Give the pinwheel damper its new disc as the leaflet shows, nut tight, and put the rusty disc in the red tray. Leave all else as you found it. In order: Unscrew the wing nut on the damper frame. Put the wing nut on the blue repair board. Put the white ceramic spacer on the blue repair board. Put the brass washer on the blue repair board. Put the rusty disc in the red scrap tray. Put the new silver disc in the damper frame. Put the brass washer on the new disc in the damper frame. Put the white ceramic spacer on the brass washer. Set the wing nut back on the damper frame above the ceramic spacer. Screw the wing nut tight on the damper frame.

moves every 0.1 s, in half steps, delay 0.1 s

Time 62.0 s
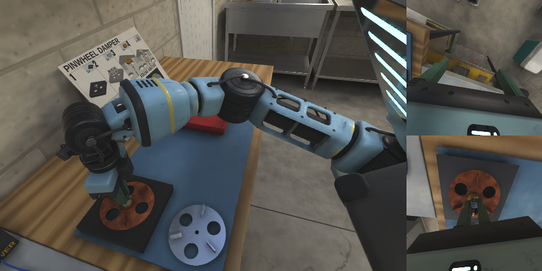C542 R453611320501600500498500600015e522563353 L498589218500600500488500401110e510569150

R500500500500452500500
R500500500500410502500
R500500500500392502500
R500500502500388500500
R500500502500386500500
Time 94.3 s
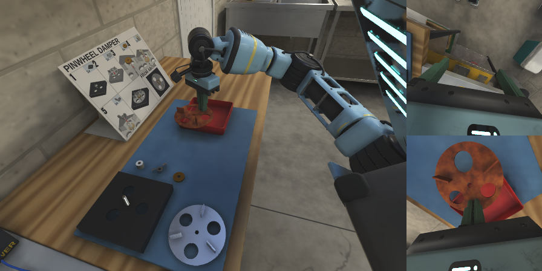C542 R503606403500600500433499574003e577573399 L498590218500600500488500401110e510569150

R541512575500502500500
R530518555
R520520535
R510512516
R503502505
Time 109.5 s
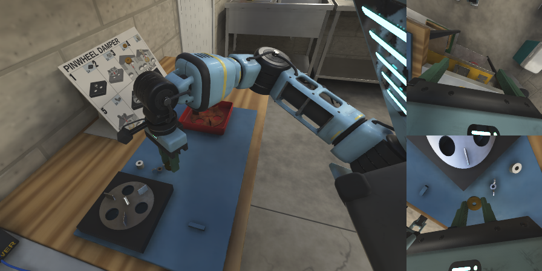C542 R478607340500600500434500575031e545563381 L498589218500600500488500401110e510569150

R421480435
R426496440
R435500446
R448502458
R461502470
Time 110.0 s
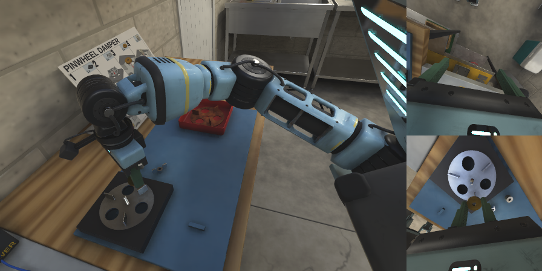C542 R459602325500600500434500575031e528560361 L498590218500600500488500401110e510569150

R478502484
hold
hold
hold
hold
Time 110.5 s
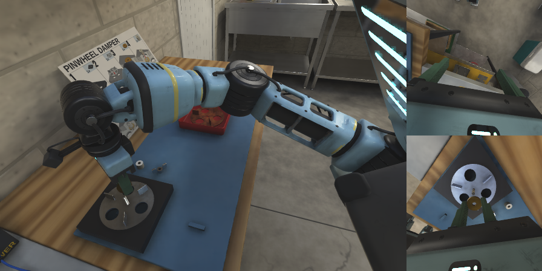C542 R455603322500600500434500575031e524560355 L498589218500600500488500401110e510569150

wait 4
R492514493
R487528488
R490530490
R495522495
R498514498
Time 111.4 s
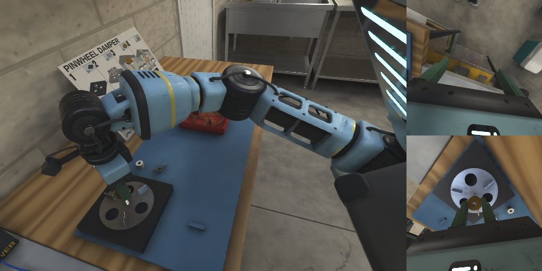C542 R453607321500600500434500575031e522562353 L498590218500600500488500401110e510569150

R498510498
R500508500
R500510500
R500518502
R500526500
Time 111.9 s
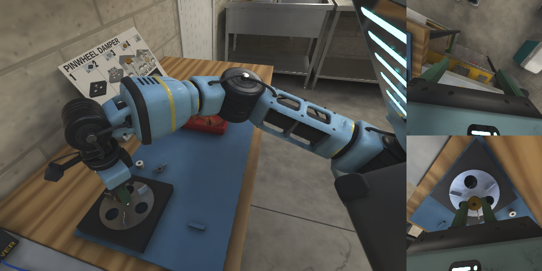C542 R453610320500600500434500575031e522564353 L498589218500600500488500401110e510569150

R500530500
R500530500
R500522500
R500512500
R500504500
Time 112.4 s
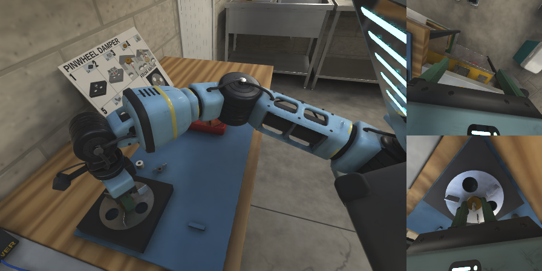C542 R453617320500600500433500575031e522567355 L498590218500600500488500401110e510569150

hold
hold
R500500500500500500516
hold
hold
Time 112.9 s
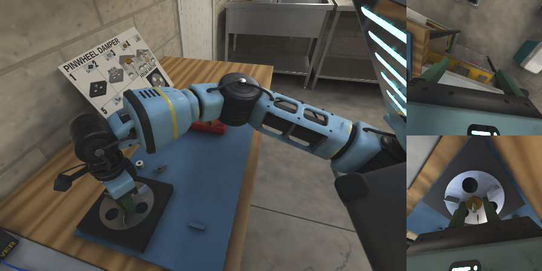C542 R453618320500600500434500575046e522567355 L498589218500600500488500401110e510569150

hold
R500494500e504490499
R500484500
R500468500
R500454500
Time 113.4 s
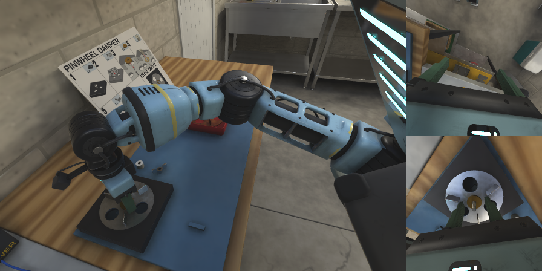C542 R453616320500600500434500575047e522566354 L498590218500600500488500401110e510569150

R500450520500500500494
R498458558
R498474595
R498496615
R498514615
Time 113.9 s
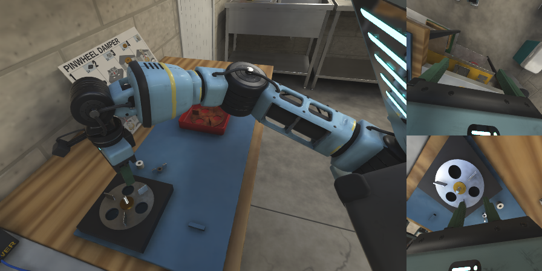C542 R453606335500600500434500575041e524562357 L498589218500600500488500401110e510569150

R496528605
R496536579
R498544547
R501538522
R500518508500500500500
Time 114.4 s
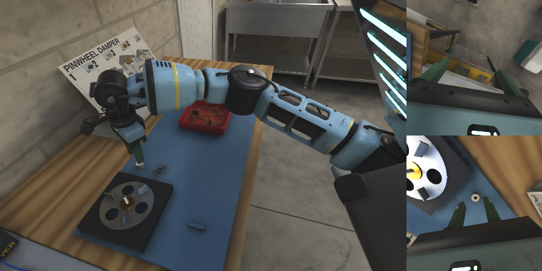C542 R452614356500600500434500575041e528567365 L498590218500600500488500401110e510569150

hold
hold
hold
hold
R500514498
R499528496
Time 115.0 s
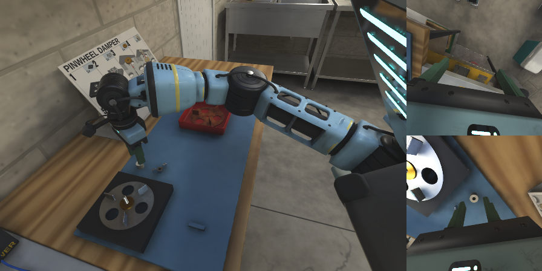C542 R452616356500600500434500575041e528568366 L498589218500600500488500401110e510569150

R500538498
R500536500
R500526500e500502500
R500514500e500496500
hold
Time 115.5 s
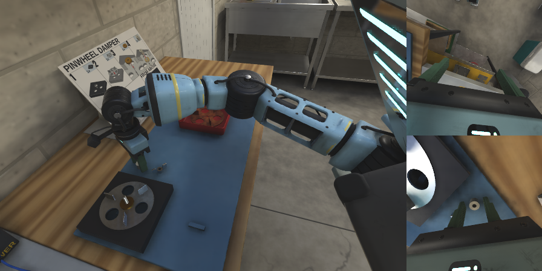C542 R452624356500600500434500575041e528571367 L498589218500600500488500401110e510569150

hold
hold
R500500500500500500460
hold
hold
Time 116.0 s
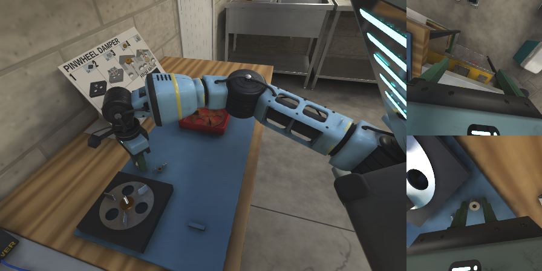C542 R452624356500600500434500575025e528571367 L498589218500600500488500401110e510569150

hold
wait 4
R500496500
R500490500
R500482500
R500474498
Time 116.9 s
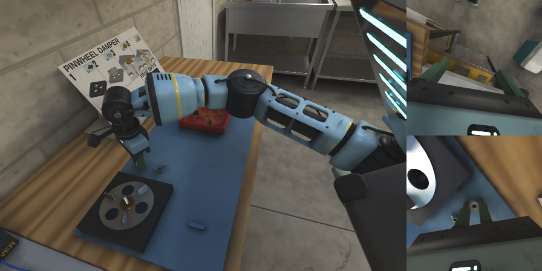C542 R452623356500600500434500575020e528571367 L498590218500600500488500401110e510569150

R501448494
R501422485
R504418460
R506432433
R508458412
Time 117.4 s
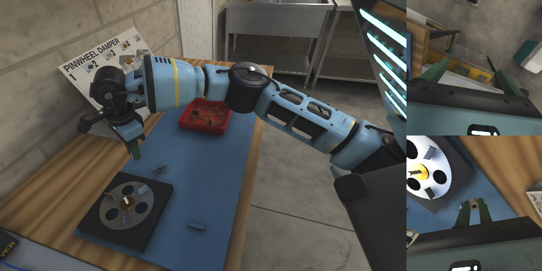C542 R452608352500600500434500575020e528564364 L498589218500600500488500401110e510569150

R508482404
R509496410
R507498421
R505500438
R504500452
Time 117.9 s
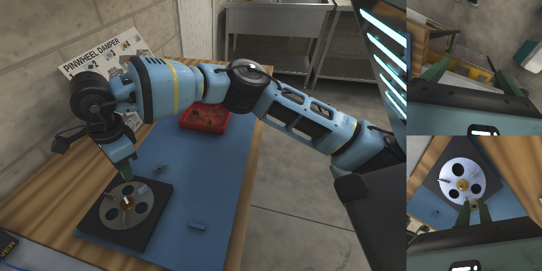C542 R454602329500600500434500575020e525560357 L498590218500600500488500401110e510569150

R503502475
R500500492
hold
hold
R500500500
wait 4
R492514493
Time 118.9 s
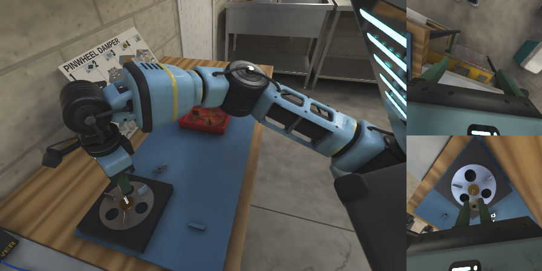C542 R455603322500600500434500575020e524560354 L498589218500600500488500401110e510569150

R487526488
R490528490
R495520495
R500514498
R500508500
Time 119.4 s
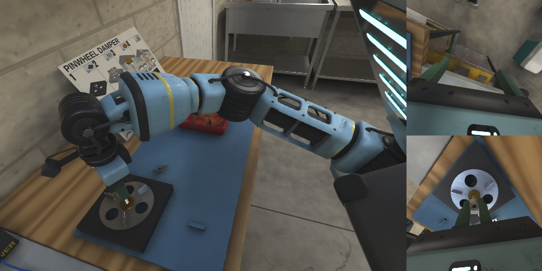C542 R453608320500600500434500575020e522563353 L498590218500600500488500401110e510569150

R500506500
R500510500
R500516500
R500522500
R500526500
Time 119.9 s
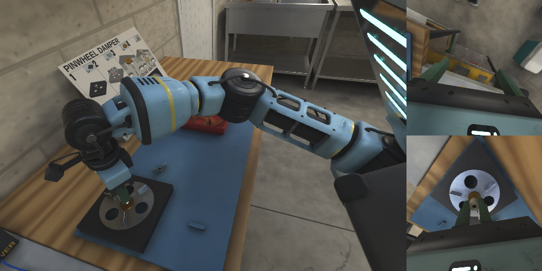C542 R453610320500600500434500575020e522564353 L498589218500600500488500401110e510569150

R500526500
R500518500
R500508500
R500504500
hold
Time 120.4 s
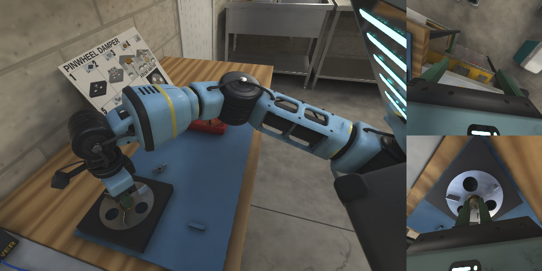C542 R453616320500600500434500575020e522566354 L498589218500600500488500401110e510569150

hold
R500502500500500500521
hold
hold
hold
hold
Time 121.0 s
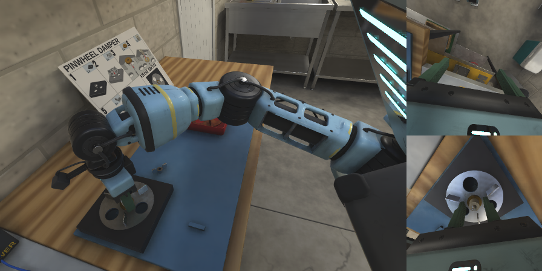C542 R453616320500600500434500575041e522566355 L498590218500600500488500401110e510569150

hold
R500496500
R500490500
R500482500
R500476500e501484494
R508468519502504500500e512476508
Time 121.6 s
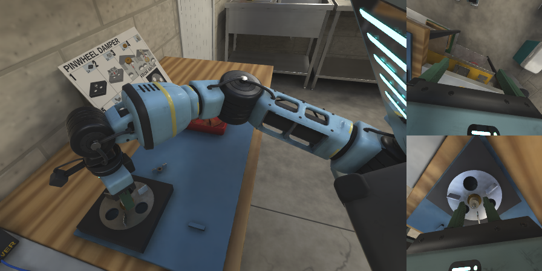C542 R453613320500600500434500575041e522566354 L498589218500600500488500401110e510569150

R525462550502508500500
R540470579500512500500
R548488598500516500500
R548508600500516498500
R544524591500514498500
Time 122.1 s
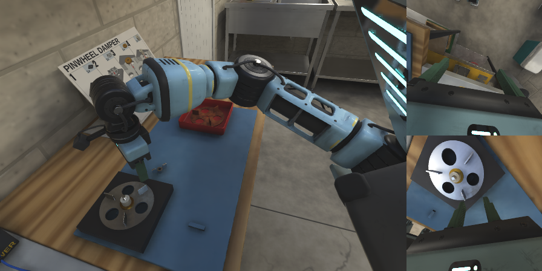C542 R462607338500600500442499581041e530562366 L498589218500600500488500401110e510569150

R533536569500508500500
R519542539500504500500
R508534517
R501516506
R500504500
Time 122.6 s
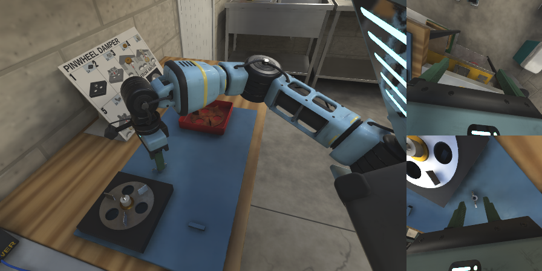C542 R468616351500600500446500584041e539567378 L498590218500600500488500401110e510569150

hold
hold
R500500500
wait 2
R500514500500502500500
R500528502500504500500
R502536502e503510505
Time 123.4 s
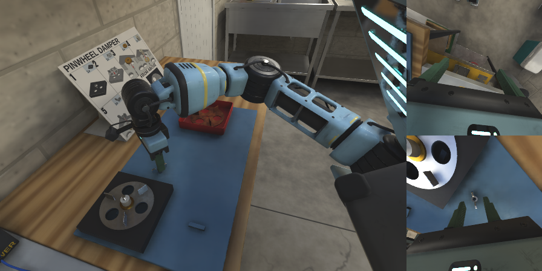C542 R468618351500600500447500585041e539567378 L498589218500600500488500401110e510569150

R500534500e503506503
R500526500
R500514500
R500506500
R500502500
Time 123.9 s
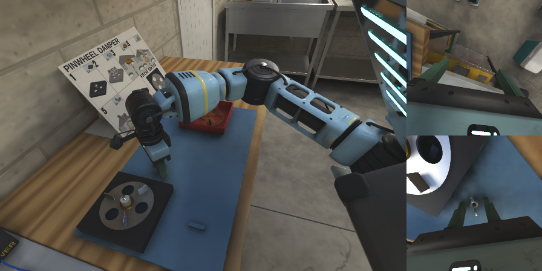C542 R468624351500600500447500585041e540569379 L498589218500600500488500401110e510569150

R500500500500500500460
hold
hold
hold
hold
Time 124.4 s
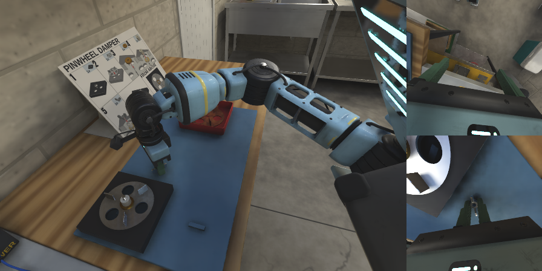C542 R468625351500600500447500585016e540570379 L498590218500600500488500401110e510569150

hold
R500496500
R500490500
R500484500
R500474498
R499448496
R496424489
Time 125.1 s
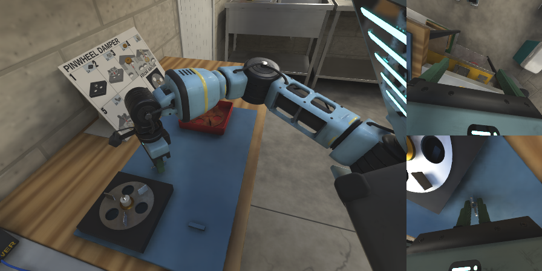C542 R468621351500600500448500585016e540568379 L498590218500600500488500401110e510569150

R487418468
R476430446
R465454424
R461478416
R464494420e460488437
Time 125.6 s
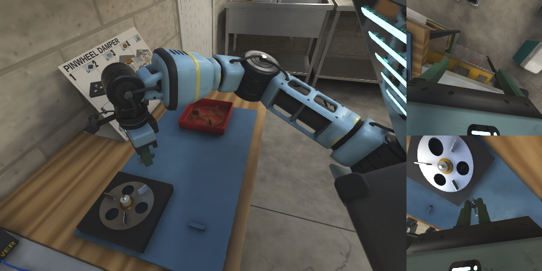C542 R463603340500600500448500585016e533561369 L498589218500600500488500401110e510569150

R471500431e467488444
R476500444e473494453
R481500457
R489500478
hold
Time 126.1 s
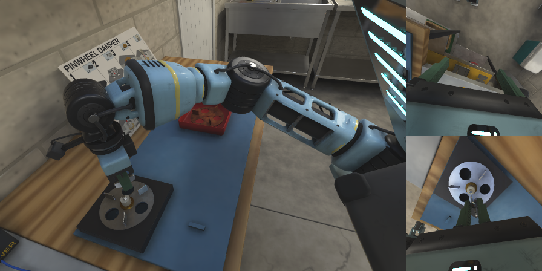C542 R455602323500600500448500585016e524559355 L498589218500600500488500401110e510569150

hold
hold
hold
hold
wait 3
R494514493
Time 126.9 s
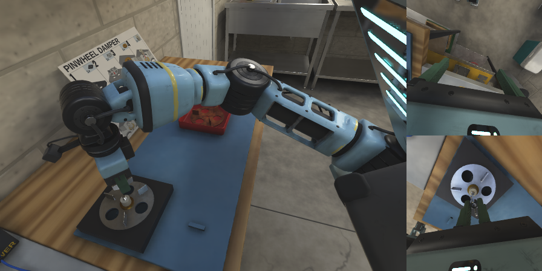C542 R455602322500600500448500585016e524559354 L498589218500600500488500401110e510569150

R488528490
R488530492
R493522495
R497514497
R500510498
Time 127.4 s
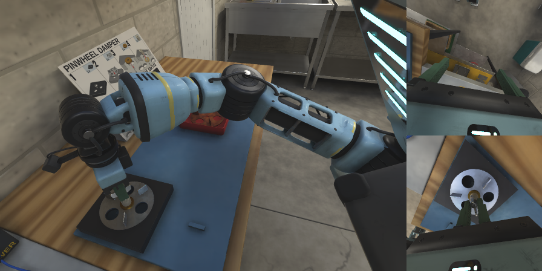C542 R453608320500600500448500585016e522561353 L498590218500600500488500401110e510569150

R500508500
R500508502
R500508500
R500506500500508500500
R500504500500546500500
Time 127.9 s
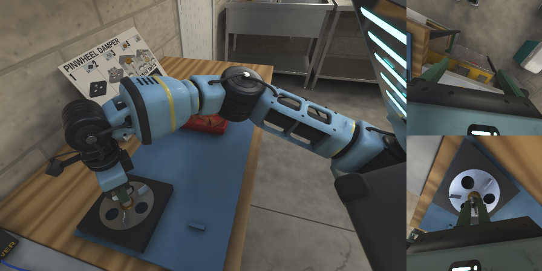C542 R453611320500600500448500585016e522563353 L498589218500600500488500401110e510569150

R500500500500588500500
R500500500500608500500
R500500500500604500500
R500500500500566500500
R500500500500524500500
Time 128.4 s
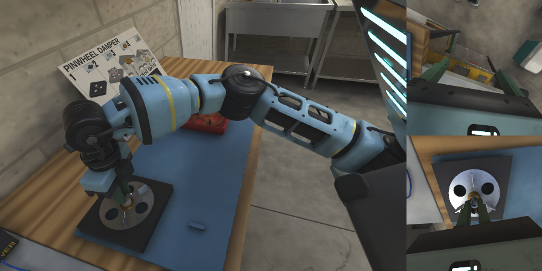C542 R453611320500600500524500597016e522562353 L498589218500600500488500401110e510569150

hold
hold
R500500500500500500534
hold
hold
hold
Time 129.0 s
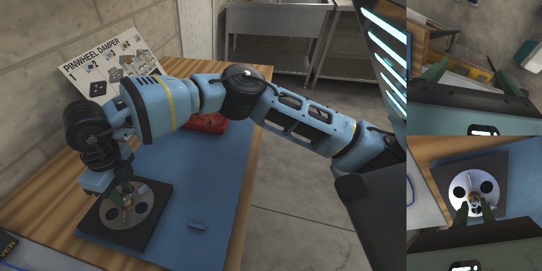C542 R453611320500600500528500596036e522562353 L498589218500600500488500401110e510569150

hold
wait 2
R500492500
R502484498
R509486484500496500500
R518494470500490500500
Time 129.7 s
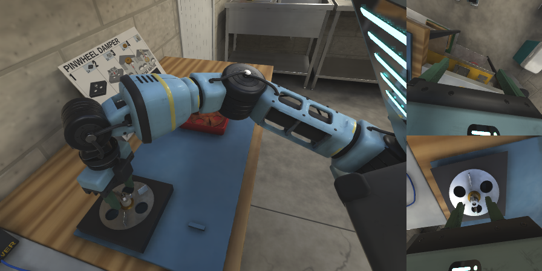C542 R453609320500600500528500596050e522561353 L498589218500600500488500401110e510569150

R521500465500488500500
R518500468500490500500e503490497
R507500468500490500500
R497500466500488500500
R485500468498488500500
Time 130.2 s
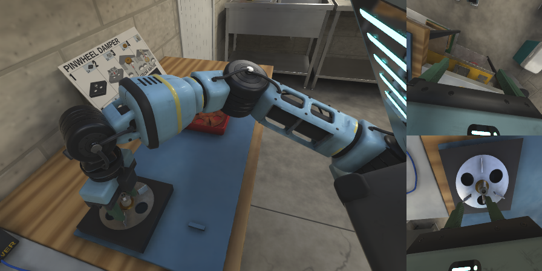C542 R457608312500600501519499598050e523559352 L498590218500600500488500401110e510569150

R475500479498488500500
R470502492500488500500
R470502502500488500500
R472502510500488500500
R475500518500488500500
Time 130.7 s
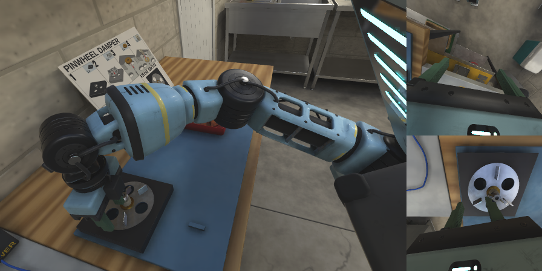C542 R451608308500600500508500600050e519561344 L498589218500600500488500401110e510569150

R483502524500488500500
R491500533500488500500
R502500536500490502500
R514500536500490502500
R526500527500488500500
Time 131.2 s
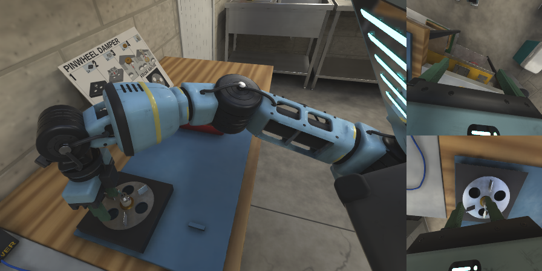C542 R448609314500600500497500600049e518562344 L498590218500600500488500401110e510569150

R534500515500488500500
R536500505500488500500
R536500496500490500500
R534498488500490500500
R531498481502488498500
